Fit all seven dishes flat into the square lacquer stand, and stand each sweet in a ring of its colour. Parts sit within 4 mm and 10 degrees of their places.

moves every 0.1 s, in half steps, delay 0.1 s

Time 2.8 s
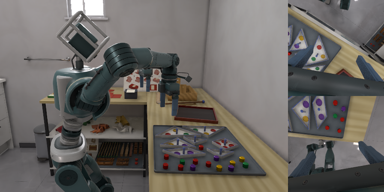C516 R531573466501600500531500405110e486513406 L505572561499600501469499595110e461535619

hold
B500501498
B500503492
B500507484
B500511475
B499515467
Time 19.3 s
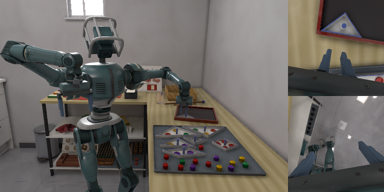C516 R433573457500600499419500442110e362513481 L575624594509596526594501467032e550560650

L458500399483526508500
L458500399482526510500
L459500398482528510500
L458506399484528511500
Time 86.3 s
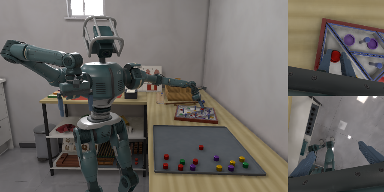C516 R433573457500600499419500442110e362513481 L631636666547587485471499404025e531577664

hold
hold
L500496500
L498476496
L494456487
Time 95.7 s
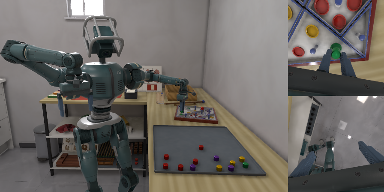C516 R433573457500600499419500442110e362513481 L580632635499600500447499415024e515571673

hold
hold
L497508501
L497516501
L497518501
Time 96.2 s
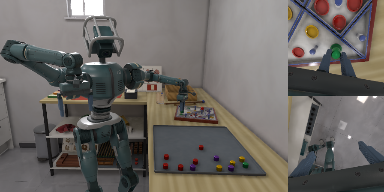C516 R433574457500600499419500442110e362513481 L580633635499600500447499415024e515571673

L500516500
L500514500
L501510498
hold
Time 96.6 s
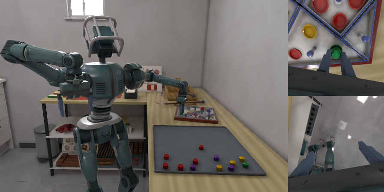C516 R433573457500600499419500442110e362513481 L580636635499600500447499415024e516571673

hold
hold
L500500500500500500505
hold
hold
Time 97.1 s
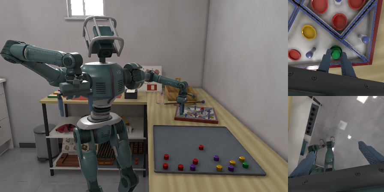C516 R433574457500600499419500442110e362513481 L580636635499600500447499415029e516571673

hold
L500488500
L500464496
L498448473498500499500e506496499
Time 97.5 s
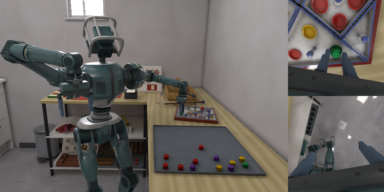C516 R433573457500600499419500442110e362513481 L580633635499600500447500415029e515570673

L495442437498500496500e519500493
L493452410497500493500e532500487
L491472395496500495500e545498481
L490488389496500495507e553498477
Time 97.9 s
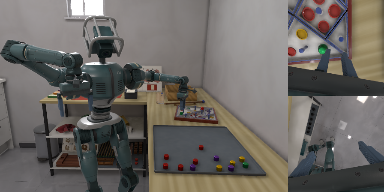C516 R433573457500600499419500442110e362513481 L578623618503600498447500415029e522570670

L490496386494500494500
L488500385494500494500
L487500387494500494500
L485500386494500494500
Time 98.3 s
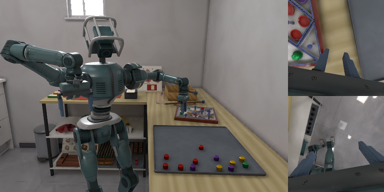C516 R433573457500600499419500442110e362513481 L576623591508600495447500415036e536567663

L484500388494500494500
L484500388495500492500
L484500388495500492500
L484500388494500494500
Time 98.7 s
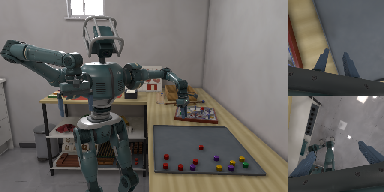C516 R433573457500600499419500442110e362513481 L573623570513599492447501415036e552561648

L483500389494500494500
L482500391496500495500e551466397
L480498390494500494500e544464390
L481498388495500492500
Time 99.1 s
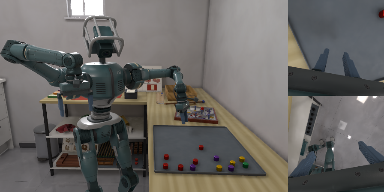C516 R433573457500600499419500442110e362513481 L569623546518598489448500415036e563554626

L478500389495500492500
L478500389494500494500
L478498389494500494500
L477498391495500492500
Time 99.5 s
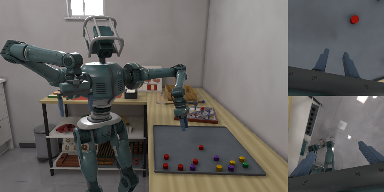C516 R433573457500600499419500442110e362513481 L565623522523596486448500415036e567550601

L476500390495500492500
L476500390495502492500e482496391
L475500391495502492500e474498396
L475498391494500494500e465502395
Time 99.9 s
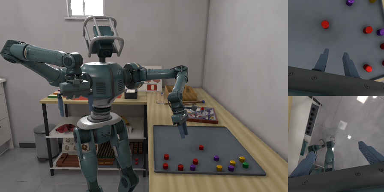C516 R433573457500600499419500442110e362512481 L559623499528595484447501415036e563549577

L475500391494500494500
L473500390495500492500
L472504392495500492500
L472514395495500492500
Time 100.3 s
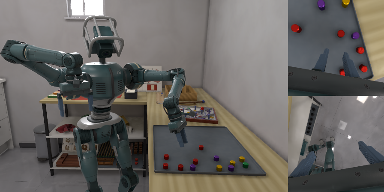C516 R433573457500600499419500442110e362513481 L552623473533592481448501415036e553552556

L475528398495502492500
L480542420494502494500
L489548455
L497538482
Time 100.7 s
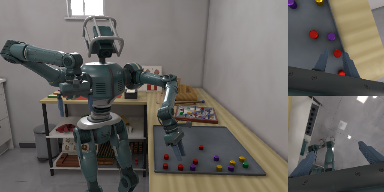C516 R433574457500600499419500442110e362513481 L548631459536591479448500415036e541560542

L502520494
hold
hold
hold
L502504501501500498497
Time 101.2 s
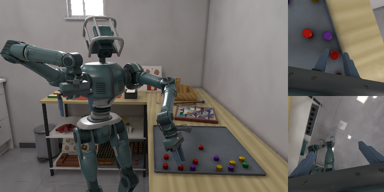C516 R433573457500600499419500442110e362513481 L548633458536591478447500415036e540562541

L502510501501500498496
L500516500
L500516500500498500497
L500512500
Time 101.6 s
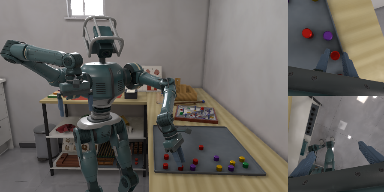C516 R433574457500600499419500442110e362513481 L549636458537591479447501415029e539563541

L500508500500500500497
hold
L502502501500500500497
hold
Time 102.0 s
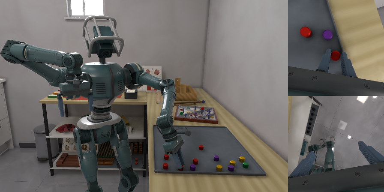C516 R433574457500600499419500442110e362513481 L549637458537591479448501415024e538564540

hold
L499476502
L503450507
L512426526
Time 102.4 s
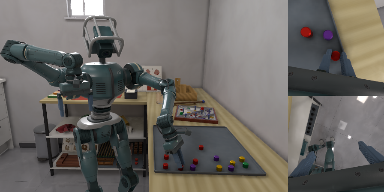C516 R433574457500600500419500442110e362513481 L549634458537591479448501415024e540561542

L520422553500496500500
L532440580499494502500e563446571
L538464596501494503500e563456580
L542486605502494501500
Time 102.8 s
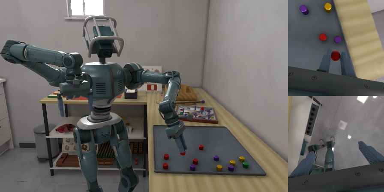C516 R433574457500600500419500442110e362513481 L554620471537591479450500413024e552550555

L541496607500494500500
L541502610500494500500
L543502608502492501500
L543500608502492501500
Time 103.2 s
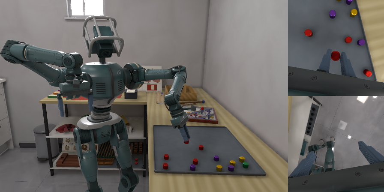C516 R433574457500600500419500442110e362513481 L563619494538590480454500411024e563548576

L543502608502494501500e524496603
L542500605500494500500e518500606
L542500605500494500500e509504608
L542500605502494501500
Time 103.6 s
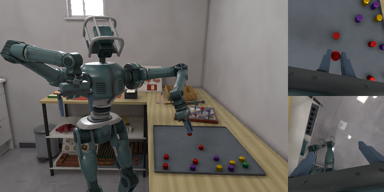C516 R433573457500600500419500442110e362512481 L572619516538591482458500409024e567548599

L541502607502492501500
L544500606501492498500
L544502606501494498500
L542500605500494500500
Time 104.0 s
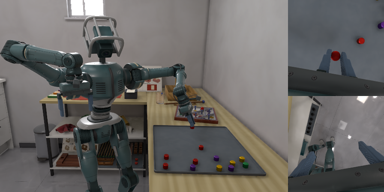C516 R433573457500600500419500442110e362513481 L581619539539591484463500407024e564553624

L542500605500494500500
L544500606500494500500
L544500606502492501500
L544500606503492499500
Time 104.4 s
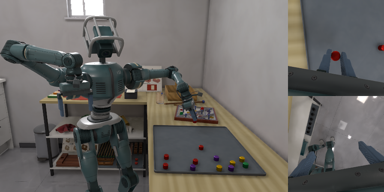C516 R433573457500600500419500442110e362513481 L591619565539591486468500405024e553560645

L544500606501492498500e438540572
L544500606500494500500
L542502605500494500500
L543502608501492498500
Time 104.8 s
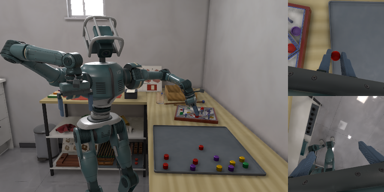C516 R433573457500600499419500442110e362512481 L599619584540591488471500404024e540568659

L544500606501492498500e449524536
L544502606500494500500e457522527
L542508605500494500500e463518521
L540522601503494499500e471512515
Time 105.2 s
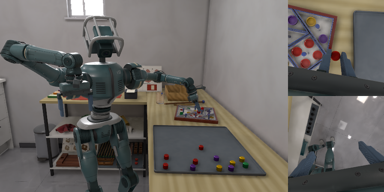C516 R433574457500600500419500442110e362513481 L608620607540591489476499403024e530572666

L537538590503494499500e479510510
L525548561
L513548532
L502530511
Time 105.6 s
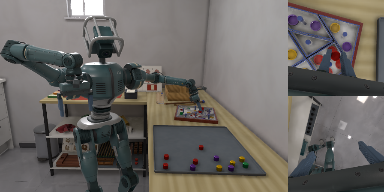C516 R433573457500600499419500442110e362513481 L614630624540591491479500402024e528573667

hold
hold
hold
L504506498500498500500
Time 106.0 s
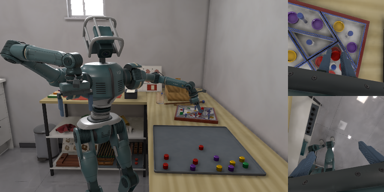C516 R433573457500600499419500442110e362513481 L614631624540591492479500402024e527573667

L509514496
L509514496
L505512496
L502510497
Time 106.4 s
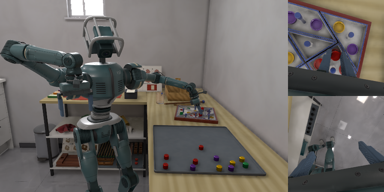C516 R433573457500600499419500442110e362513481 L616634623540591492480500402024e529573666

L500510500
L499510502
L500508500
hold
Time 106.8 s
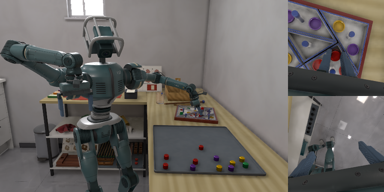C516 R433573457500600499419500442110e362513481 L616636623541591492480500402024e530573666

L500500500
hold
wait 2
L500500500500500500505
hold
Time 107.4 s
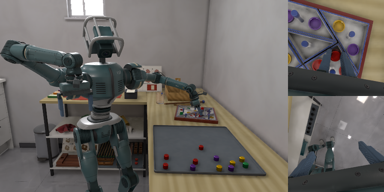C516 R433574457500600499419500442110e362513481 L616636623541591492480500402028e530573666

L500496500
L499478497e494506501
L496458488
L488446459498504499500
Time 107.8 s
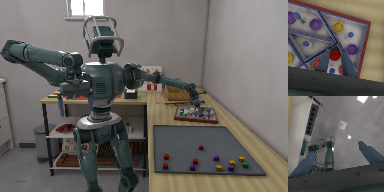C516 R433573457500600499419500442110e362512481 L615631622541591492480500402029e529573666

L477448428498506499500
L471464408498508499500e526490486
L468482399500508500507e535490479
L467494396501508498500e541488474
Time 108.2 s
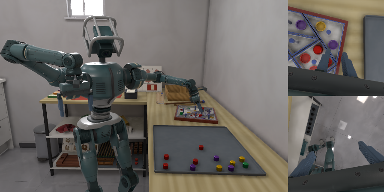C516 R433574457500600500419500442110e362513481 L610623605541591489475500403030e534571663

L465498395499508497500e543484470
L465500395498508499500
L467500396498508499500
L466500397498508499500
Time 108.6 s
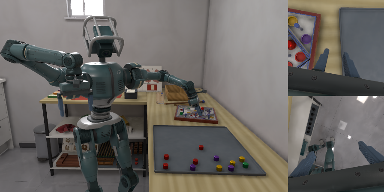C516 R433573457500600499419500442110e362512481 L603623582542590487470500405036e544566655

L466500397498508499500
L467500396500508500500
L465500395500508500500
L464500396498508499500
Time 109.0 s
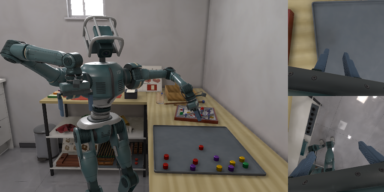C516 R433574457500600499419500442110e362512481 L596623560542589485465501406036e556558640

L466500397498508499500
L467500396498508499500
L467500396498510499500
L466498397498510499500
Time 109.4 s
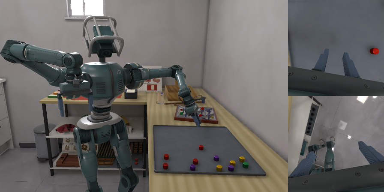C516 R433574457500600499419500442110e362512481 L588623538542589481459501409036e565553620

L468498399498508499500
L467500396498508499500
L467498396498508499500
L466498397501508498500e495490397
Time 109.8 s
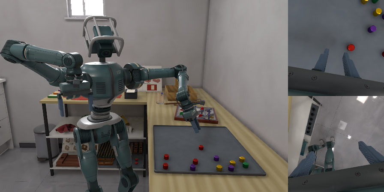C516 R433574457500600499419500442110e362512481 L580622513542588478453500412036e567551599

L469498397499508497500e488490397
L469500397498508499500
L468500399498508499500
L467500396498508499500
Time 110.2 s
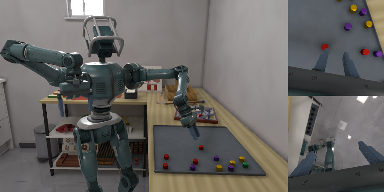C516 R433573457500600499419500442110e362512481 L574622494541588476449501414036e563550577

L467500396498508499500
L467502396499508497500
L468506399498508496500
L468520401497508498500
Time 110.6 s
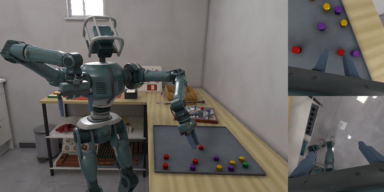C516 R433573457500600499419500442110e362512481 L567623471541587473444501417036e554554558

L473536412498508499500
L483546442
L492544471498502499500
L498528492
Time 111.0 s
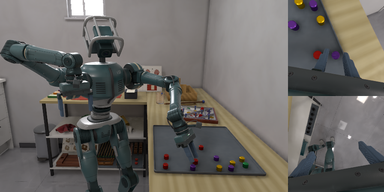C516 R433574457500600499419500442110e362513481 L563633458540587471441501419036e545562546

hold
hold
hold
L502504501500500500497
L502510501
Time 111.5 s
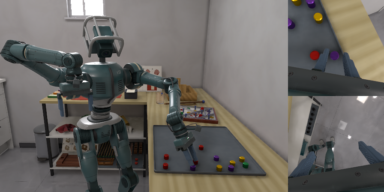C516 R433574457500600499419500442110e362513481 L563633458540587471441501419036e544563546

L502516501
L500518500500500500497
L500514500
L500508500500500500497
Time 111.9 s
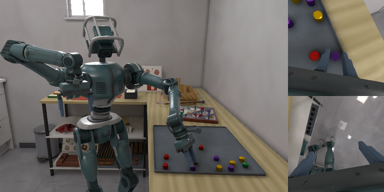C516 R433574457500600499419500442110e362513481 L563636458540587471441501419030e544565545

L500504500
L500502500500500500497
hold
hold
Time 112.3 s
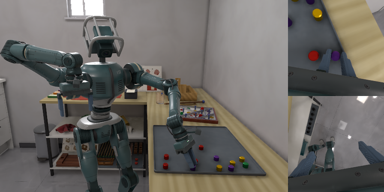C516 R433574457500600499419500442110e362513481 L563637458540587471441501419024e544565545

L502476501500500500497e505480503
L503450507e513464509
Re501500498 L512428526500500500496e532448532
L520424551500498500509
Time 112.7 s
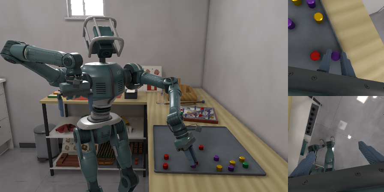C516 R433574457500600500419500442110e362513481 L563630459541587471441501419023e547558548

L531440577500496500500
L537464595500494500500
L540484604502494501500
L541496607502494501500
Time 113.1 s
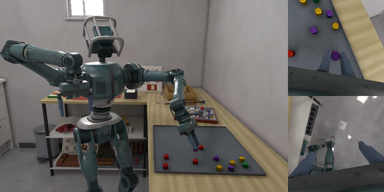C516 R433574457500600500419500442110e362513481 L570619476542586471443500418023e559550566

L541502607
L542502605500496500500e531490600
L540500604500494500500e523494598
L540500604500494500500e516498601
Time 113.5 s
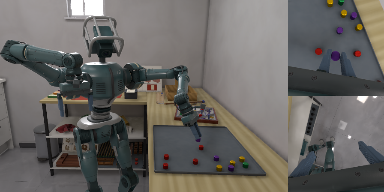C516 R433574457500600500419500442110e362513481 L579619499543586473446500416023e566549587

L542502605502494501500
L542502605502494501500
L540500604500494500500
L540500604500494500500
